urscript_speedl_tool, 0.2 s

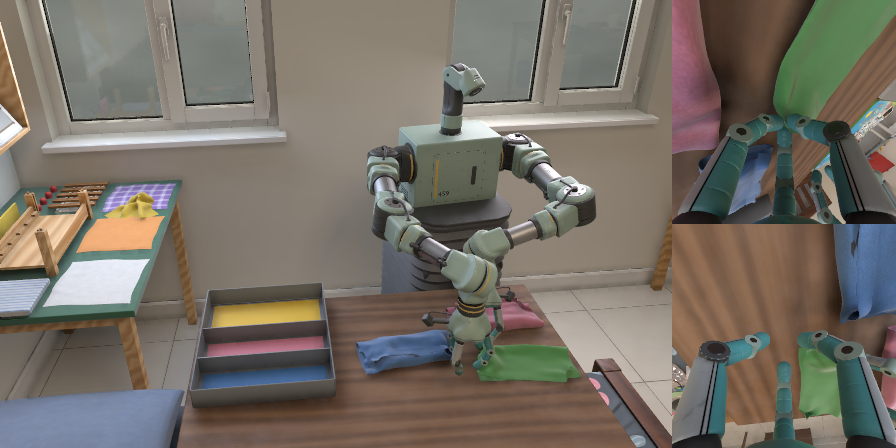R 279 893 1002, 0 100 0, 60 0 80, 38, tips 0 -27 147, 23 13 147, -23 14 147. L 353 938 1126, -3 85 -53, 82 -28 -50, 4, tips 0 13 147, 8 -4 147, -8 -3 147. Base. Camera 973, -1 47 88, 100 2 0

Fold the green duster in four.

speedl(in_tool([-0.056, 0.105, 0.023, -0.01, 0.00, 0.22]), a=5) # right
rq_move(187) # right
set_thumb([0.000, 0.000, 0.000]) # right
set_index([0.000, 0.000, 0.000]) # right
set_middle([0.000, 0.000, 0.000]) # right
speedl(in_tool([0.000, 0.000, 0.000, 0.00, 0.00, 0.00]), a=5) # left
rq_move(255) # left
set_thumb([0.000, 0.000, 0.000]) # left
set_index([0.000, 0.000, 0.000]) # left
set_middle([0.000, 0.000, 0.000]) # left
set_base([0.000, 0.000, 0.00])
